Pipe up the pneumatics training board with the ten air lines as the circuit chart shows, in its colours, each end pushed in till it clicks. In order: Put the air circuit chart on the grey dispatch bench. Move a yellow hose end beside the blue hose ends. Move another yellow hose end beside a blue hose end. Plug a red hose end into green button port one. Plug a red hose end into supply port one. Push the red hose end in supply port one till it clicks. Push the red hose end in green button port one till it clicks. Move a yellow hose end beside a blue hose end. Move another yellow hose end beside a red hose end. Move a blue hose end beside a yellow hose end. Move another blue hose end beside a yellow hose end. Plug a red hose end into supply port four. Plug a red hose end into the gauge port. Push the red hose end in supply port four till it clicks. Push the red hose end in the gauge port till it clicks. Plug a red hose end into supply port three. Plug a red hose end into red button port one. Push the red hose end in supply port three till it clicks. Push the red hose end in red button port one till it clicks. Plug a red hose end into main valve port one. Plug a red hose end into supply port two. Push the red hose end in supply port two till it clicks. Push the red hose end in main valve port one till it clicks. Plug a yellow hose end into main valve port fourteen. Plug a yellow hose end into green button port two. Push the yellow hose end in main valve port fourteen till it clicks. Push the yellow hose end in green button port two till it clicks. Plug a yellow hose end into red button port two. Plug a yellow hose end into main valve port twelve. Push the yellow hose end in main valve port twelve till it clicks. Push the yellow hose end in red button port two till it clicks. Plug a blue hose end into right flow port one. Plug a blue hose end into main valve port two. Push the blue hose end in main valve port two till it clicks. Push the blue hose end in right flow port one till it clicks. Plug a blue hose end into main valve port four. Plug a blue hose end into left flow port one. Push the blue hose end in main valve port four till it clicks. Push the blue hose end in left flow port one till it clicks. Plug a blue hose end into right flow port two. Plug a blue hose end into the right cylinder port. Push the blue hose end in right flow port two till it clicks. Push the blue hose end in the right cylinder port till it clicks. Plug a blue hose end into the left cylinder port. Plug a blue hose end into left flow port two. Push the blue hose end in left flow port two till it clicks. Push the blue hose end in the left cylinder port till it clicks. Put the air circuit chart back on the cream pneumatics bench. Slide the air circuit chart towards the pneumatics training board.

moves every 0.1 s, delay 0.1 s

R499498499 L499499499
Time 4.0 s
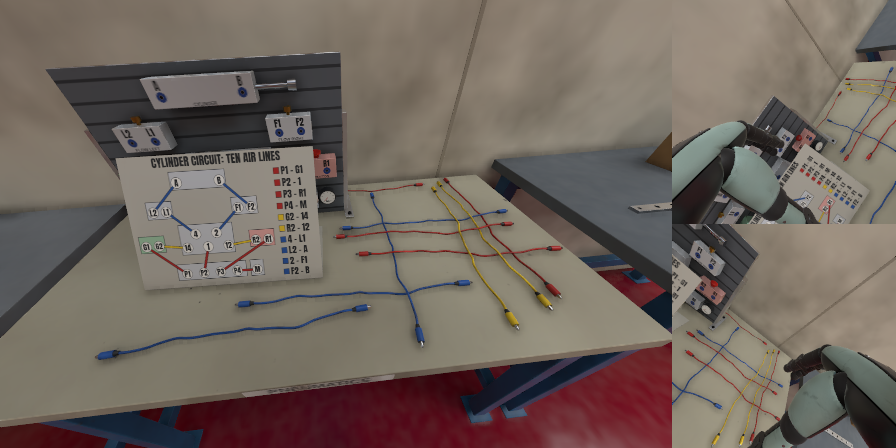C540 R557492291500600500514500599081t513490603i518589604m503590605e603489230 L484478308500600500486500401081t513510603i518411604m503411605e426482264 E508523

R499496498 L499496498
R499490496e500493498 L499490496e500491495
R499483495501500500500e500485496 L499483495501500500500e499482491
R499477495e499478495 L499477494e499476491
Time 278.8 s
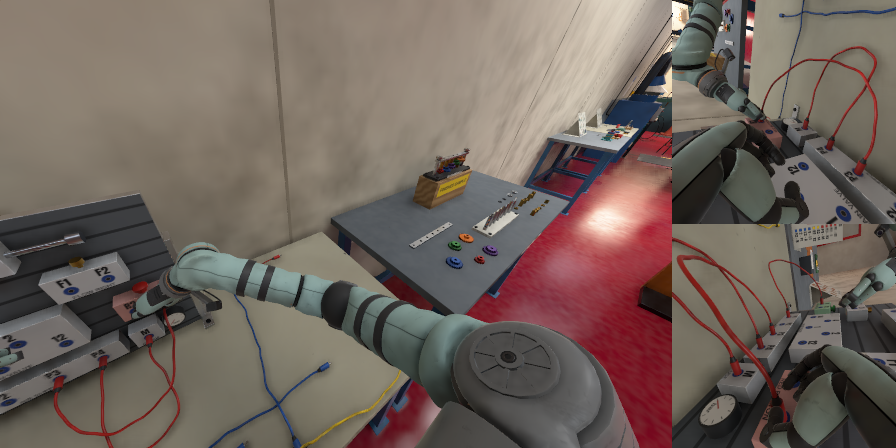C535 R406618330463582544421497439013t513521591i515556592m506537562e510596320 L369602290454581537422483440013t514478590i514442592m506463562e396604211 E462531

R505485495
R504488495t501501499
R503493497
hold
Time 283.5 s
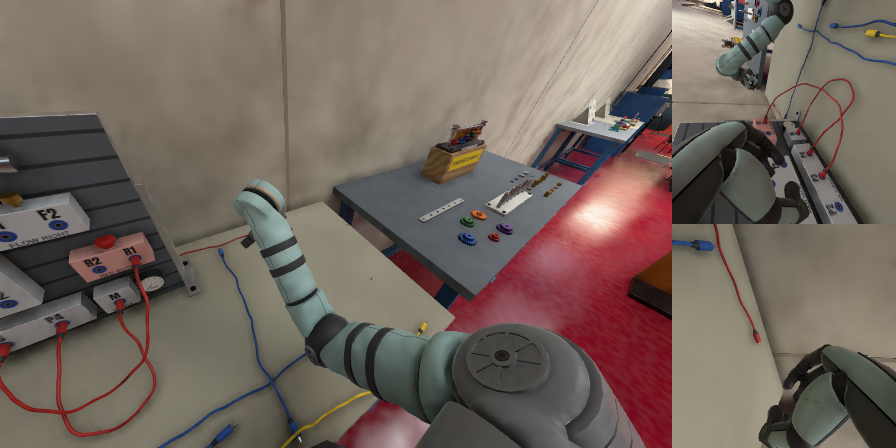C539 R478599370548582530447500585013t514522590i515557591m506537562e508608296 L380574248458582539432500427013t514478590i514442592m506463562e392566150 E462531

R502498499
hold
hold
B500497501
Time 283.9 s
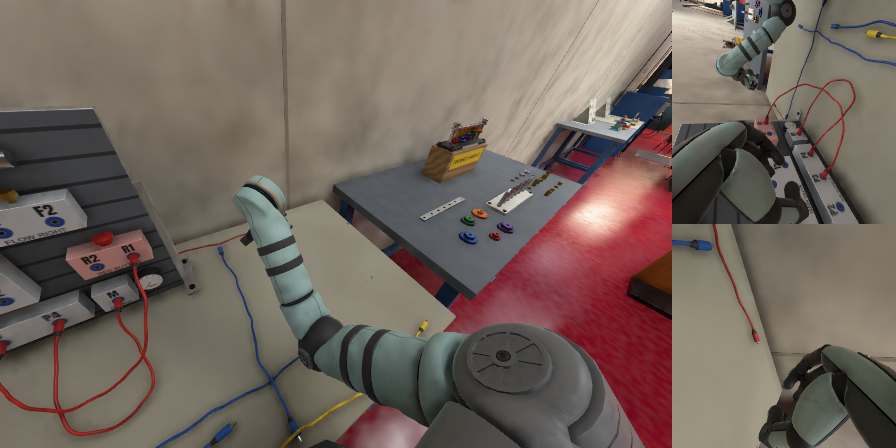C539 R478599370549582530447500585013t514522590i515557591m506537562e507608296 L380574248458582539432500427013t514478590i514442592m506463562e391566150 E462531

B501485505
R503499500500500501500 L503498500 B503469509
B504458513
R507502505 B504454514
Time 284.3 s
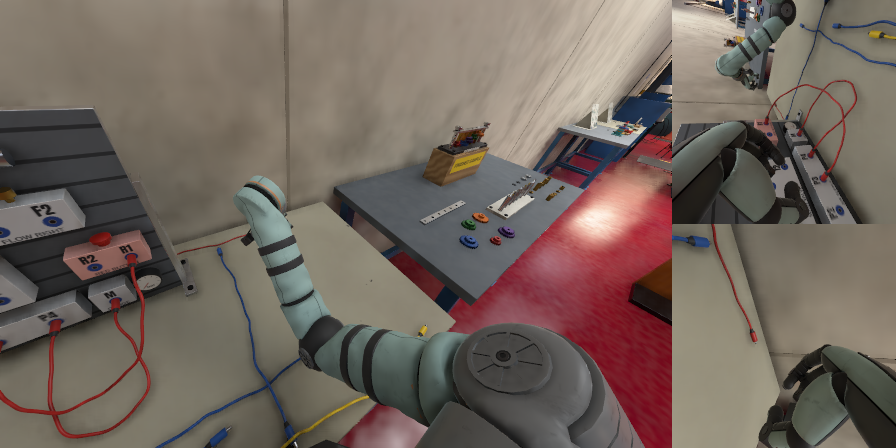C539 R480598371549582531447500585013t514522590i515557591m506537562e512608300 L381575249458582539432500427013t514478590i514442592m506463562e396565153 E462531

B504459512
B503471508
B502486504
B507492503
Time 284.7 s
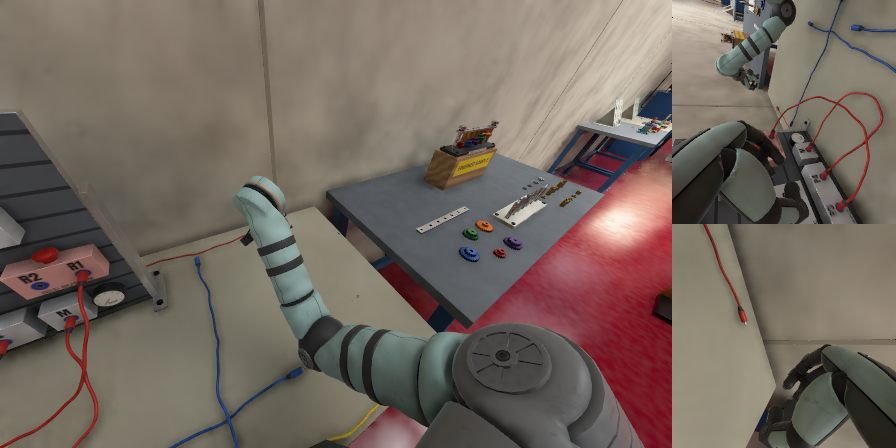C539 R477600370548583530447500585013t514522590i515557591m506537562e505608294 L379574247458582539432499427013t514478590i514442592m506463562e389566148 E462531

B517486504
B525480506
B524480505
B516486503
